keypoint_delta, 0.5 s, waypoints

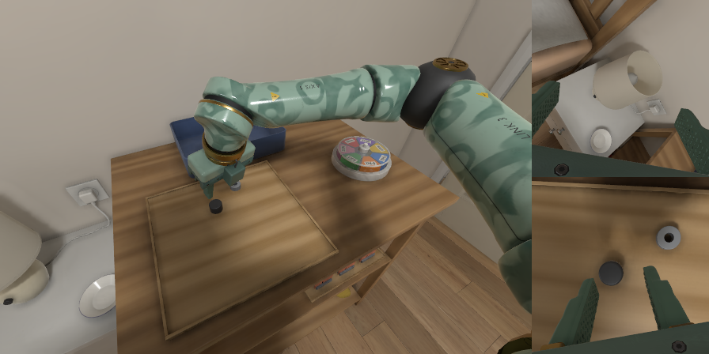R -98 343 340, -23 94 24, 73 0 68, 44. L -527 57 -40, -55 66 51, 29 -42 86, 110. Base. Head -25 43. Camera 1222, 0 68 73, 100 0 0

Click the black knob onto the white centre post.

R488528494498498499495498502 L501500500500499500499499500 B500500500
